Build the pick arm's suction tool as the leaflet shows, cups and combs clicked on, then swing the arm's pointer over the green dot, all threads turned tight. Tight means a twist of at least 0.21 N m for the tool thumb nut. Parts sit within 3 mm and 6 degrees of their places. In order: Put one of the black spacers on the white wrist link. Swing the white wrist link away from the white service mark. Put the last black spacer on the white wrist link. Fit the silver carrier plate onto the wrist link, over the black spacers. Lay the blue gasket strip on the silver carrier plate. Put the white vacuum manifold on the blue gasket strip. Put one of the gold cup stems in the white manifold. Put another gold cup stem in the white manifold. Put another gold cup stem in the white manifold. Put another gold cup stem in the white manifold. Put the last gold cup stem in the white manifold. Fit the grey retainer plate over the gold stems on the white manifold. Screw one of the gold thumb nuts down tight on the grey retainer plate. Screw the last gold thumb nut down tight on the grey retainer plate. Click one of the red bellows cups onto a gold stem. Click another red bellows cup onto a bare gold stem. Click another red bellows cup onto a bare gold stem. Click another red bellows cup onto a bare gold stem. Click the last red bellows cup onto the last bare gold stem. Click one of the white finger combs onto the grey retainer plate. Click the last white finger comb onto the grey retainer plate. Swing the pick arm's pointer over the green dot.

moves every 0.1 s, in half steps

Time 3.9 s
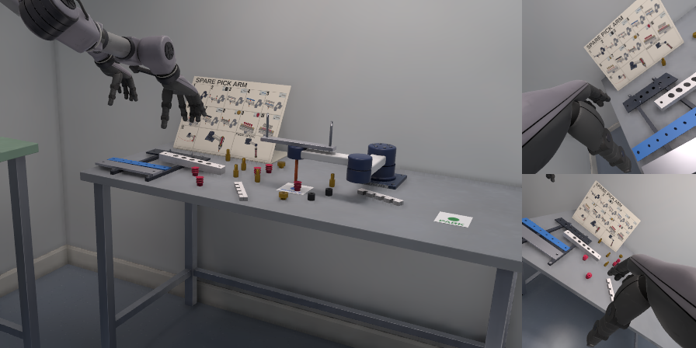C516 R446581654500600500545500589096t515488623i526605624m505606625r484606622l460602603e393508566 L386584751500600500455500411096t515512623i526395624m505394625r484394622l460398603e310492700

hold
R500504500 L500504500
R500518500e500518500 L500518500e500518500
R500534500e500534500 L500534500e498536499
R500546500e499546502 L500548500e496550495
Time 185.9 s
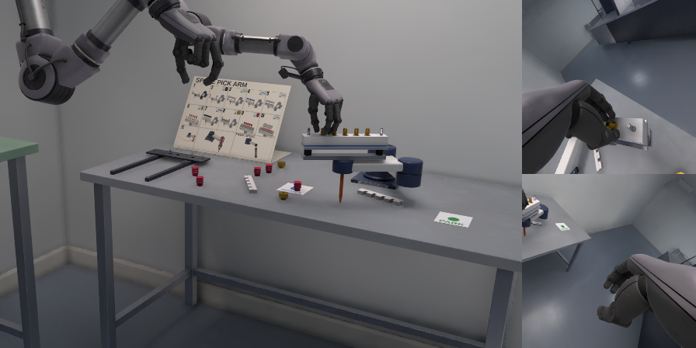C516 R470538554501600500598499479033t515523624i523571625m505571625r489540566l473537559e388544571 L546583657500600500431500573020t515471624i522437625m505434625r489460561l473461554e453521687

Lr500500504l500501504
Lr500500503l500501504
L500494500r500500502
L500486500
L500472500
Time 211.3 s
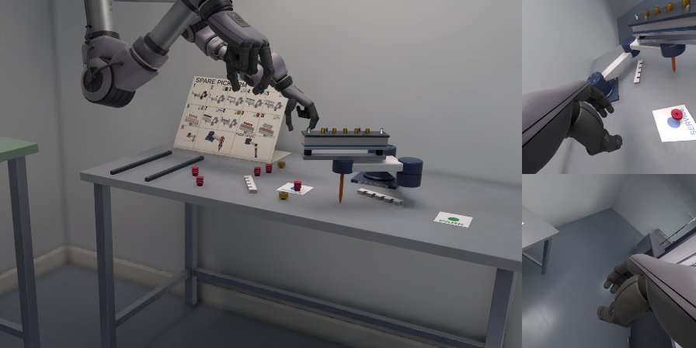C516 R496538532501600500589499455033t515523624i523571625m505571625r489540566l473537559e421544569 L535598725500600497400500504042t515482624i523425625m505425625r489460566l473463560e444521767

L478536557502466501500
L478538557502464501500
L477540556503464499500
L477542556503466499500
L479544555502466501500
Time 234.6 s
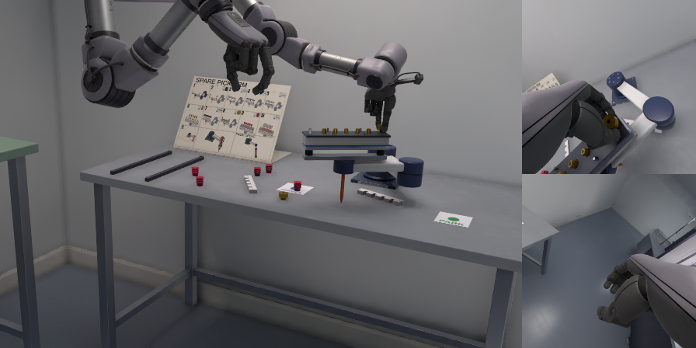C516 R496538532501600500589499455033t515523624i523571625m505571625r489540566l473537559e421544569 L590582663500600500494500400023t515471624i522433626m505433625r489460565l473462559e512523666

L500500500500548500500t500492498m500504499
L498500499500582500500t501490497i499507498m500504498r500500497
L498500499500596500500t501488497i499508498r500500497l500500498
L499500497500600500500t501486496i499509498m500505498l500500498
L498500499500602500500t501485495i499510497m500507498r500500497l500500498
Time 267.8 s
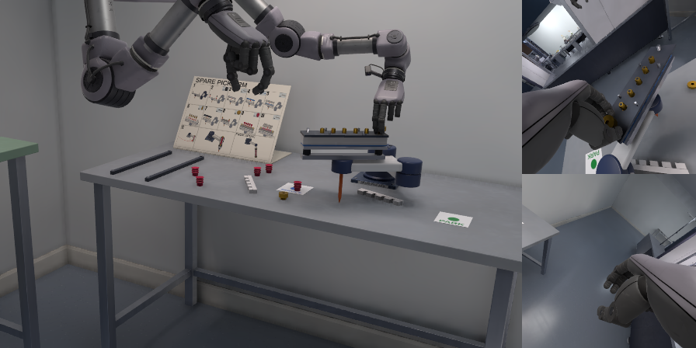C516 R496538532501600500589499455033t515523624i523571625m505571625r489540566l473537559e421544569 L587583664500600500535500594021t521471624i522435625m505434625r488457556l472460551e521526698

Lt497506500i501494500m500494500r500501503l500501502
Lt495508500r500501505l501502505
Lt496505500i500497500m500498500r500501505l501502506
Lt497501500m500501500r500501506l500501505
Lr500501505l500500503
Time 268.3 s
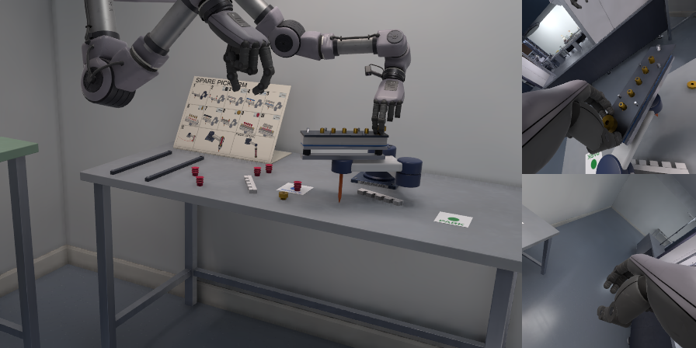C516 R496538532501600500589499455033t515523624i523571625m505571625r489540566l473537559e421544569 L587583664500600500535500594033t516477624i523429625m505429625r489459563l473462558e521526698

Lr500501504l500500502
hold
hold
L500500500500468500500
L500500500500434500500
L496502500500420500500
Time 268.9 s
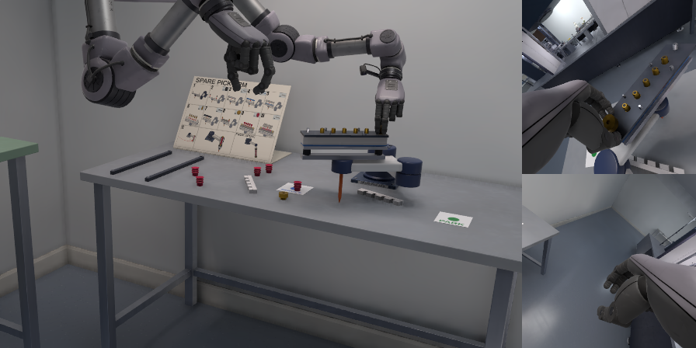C516 R496538532501600500589499455033t515523624i523571625m505571625r489540566l473537559e421544569 L588583664500600500520500598032t515477624i523429625m505430625r489460565l473462559e515531702

L499500497500424500500
L501500498498454499500
L500500500498484499500
hold
Li500501500m500501500
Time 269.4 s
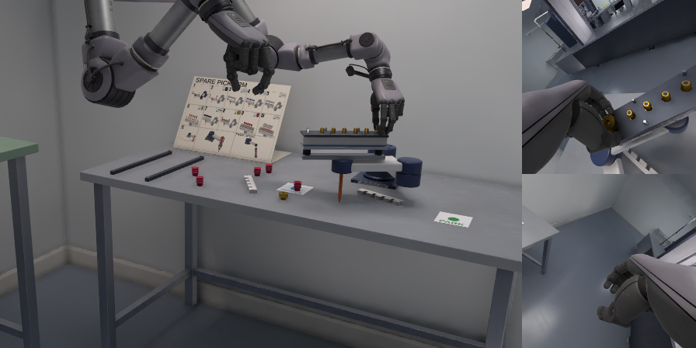C516 R496538532501600500589500455033t515523624i523571625m505571625r489540566l473537559e421544569 L588583664500600500476500597032t515477624i523429625m505430625r489460565l473462559e507538707

Lt500496500i500504500m500504500
Lt500493500i499507500m500504500
Lt500491500i500504500m500504500
Lt500500501i500504500m500504500
Lt500495499i500503499m500503499
Lt502479493i499511497m500510496r500500498l500500498
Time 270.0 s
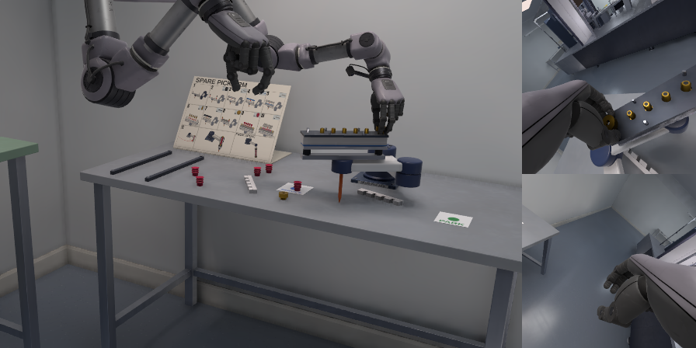C516 R496538532501600500589499455033t515523624i523571625m505571625r489540566l473537559e421544569 L588583664500600500476500597023t515472625i522435625m505434625r489460565l473462559e507538707

Lt503471488i499514495m500513494r500500497
L500500500500504500500t503473489l500500497
L500500500500524500500t504472489i499515495m500514494r500500497
L500500500500546500500t504473490r500500497l500500498
L500500500500558500500l500500498
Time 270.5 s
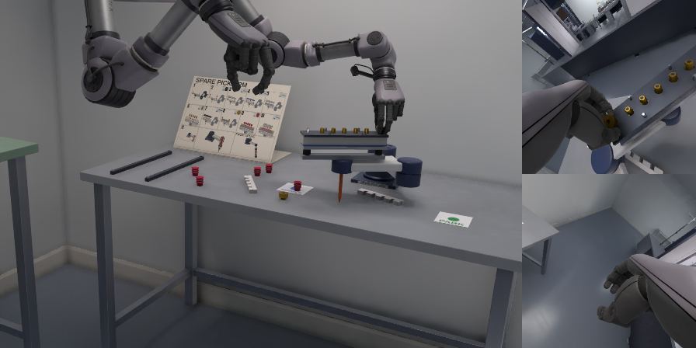C516 R496538532501600500589499455033t515523624i523571625m505571625r489540566l473537559e421544569 L588583664500600500493500600019t517470624i522435625m505436624r489460561l473462556e511535705

L499500502500562500500t501469487i499517494m500515494r500499497l500500498
L497500501500550500500t500466485i498519494m500517493l500499498
L500498500500534500500t499463482i498519493m500519492r500499497l500499498
L500498500502522501500m500519491l500499498
L500500500502514501500t497465483r500499498
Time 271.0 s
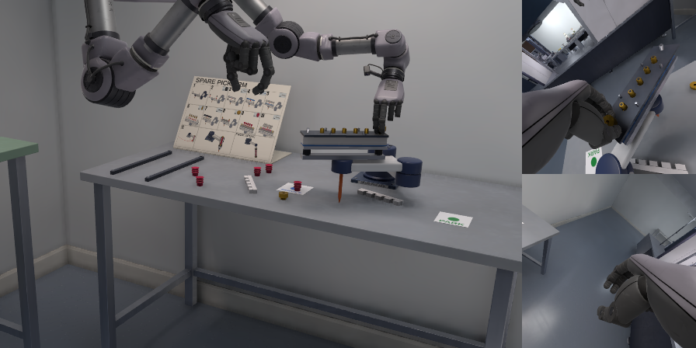C516 R496538532501600500589499455033t515523624i523571625m505571625r489540566l473537559e421545569 L587583664500600500533500594016t521468624i522437625m505436625r488458557l473461552e520526699

Lt496468484i499518493m500517492l500499499
Lt495470486i499517494m500516493r500499499
L500500500500502500500t494472487i499515494m500515493l500499499
Lt494473489i499515495
Lt493474489i499514495m500514494
hold
Lt494480493i499510497m500510496
Lt498493498i500504499m500504499
Lt501500500i500499500m500500499
Lt500501500m500499500
Li500499500
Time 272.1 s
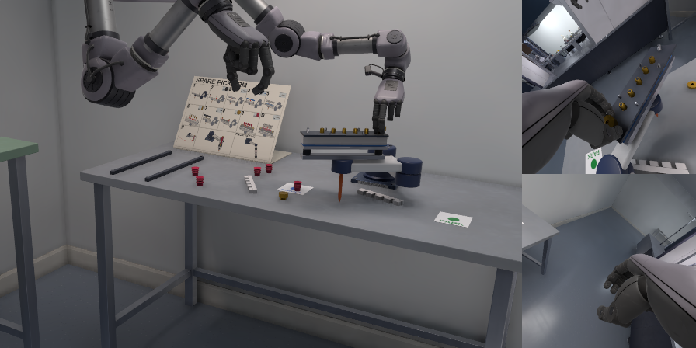C516 R496538532501600500589499455033t515523624i523571625m505571625r489540566l473537559e421544569 L587583664500600500535500594020t522470624i522435625m505435625r488457556l472460551e521526698

Lt499501500m500499500
Lt499502500i500497500m500497500
Lt497507500i501494500m500494500r500501503l500501502
Lt495507500r500501505l500501504
Lt496504500i500497500m500498500r500501505l500501504
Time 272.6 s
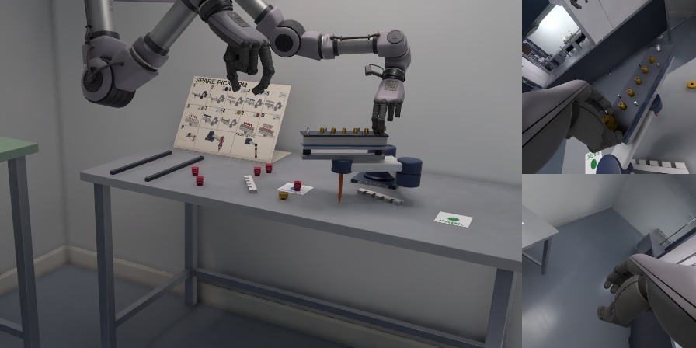C516 R496538532501600500589499455033t515523624i523571625m505571625r489540566l473537559e421544569 L587583664500600500535500594033t517477624i523430625m505429625r488458559l473461553e521525698

Lt497501500r500501506l500501505
Lm500501500r500501505l500501504
Lr500501504l500501504
hold
hold
L500500500500468500500
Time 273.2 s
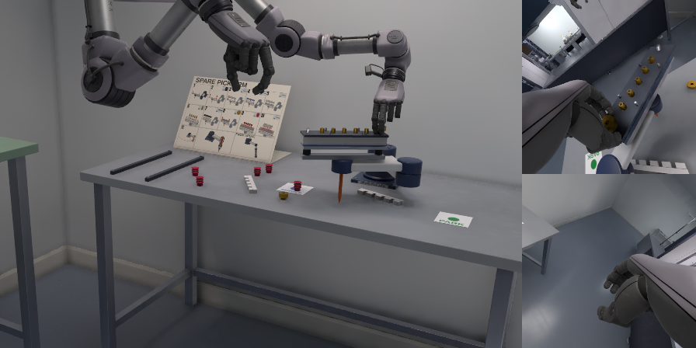C516 R496538532501600500589499455033t515523624i523571625m505571625r489540566l473537559e421544569 L587583664500600500535500594033t515477624i523429625m505429625r489460565l473462559e521525698

L500500500500438500500
L496502500500426500500
L499500497498430499500
L501500498498456499500
hold
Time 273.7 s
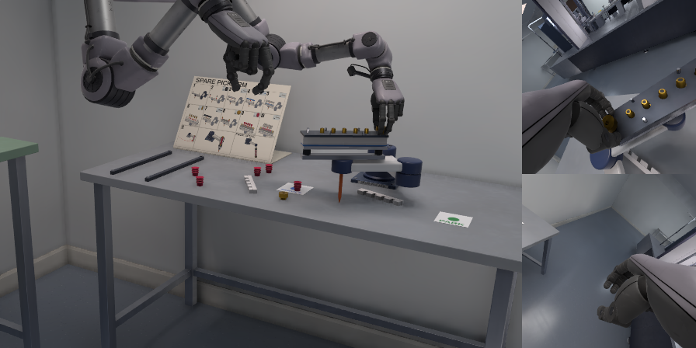C516 R496538532501600500589500455033t515523624i523571625m505571625r489540566l473537559e421544569 L587583664500600500481500598033t515477624i523429625m505429625r489460566l473462559e508537706

L500500500500498500500
Li500501500m500501500
Lt500496500i500505500m500505500
Lt500492500i499508500m500508500
Lt500491500i500504500m500504500
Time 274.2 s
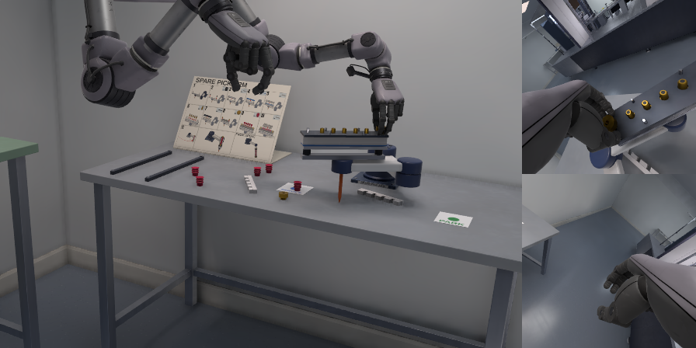C516 R496538532501600500589499455033t515523624i523571625m505571625r489540566l473537559e421544569 L587583664500600500480500598028t515475624i522432625m505432625r489460566l473462559e507537707

Lt499500500i500505500m500499500
Lt500493498i500504499m500504498
Lt502478492i499511496m500513495r500500498l500500498
Lt503471489i499514495m500516494r500500497
L502500501500502500500l500500497
L502500501500520500500i499514495r500500497
L502500501500540500500t504472489m500515494r500500497l500500498
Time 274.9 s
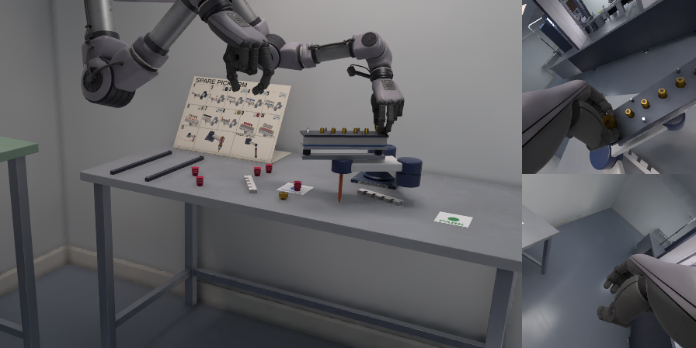C516 R496538532501600500589500455033t515523624i523571625m505571625r489540566l473537559e421544569 L587583664500600500482500598020t515471624i522436625m505435625r489460563l473462557e509536706

L502500501500552500500i499515495l500500498
L499500502500558500500t502470488i499516494m500516493r500499497l500500498
L499498502500550500500t500467486i499518494m500518492l500499498
L500498500500536500500t500465483i498519493m500519491r500499497l500499498
L500498500502522501500t498465483m500519491l500499498
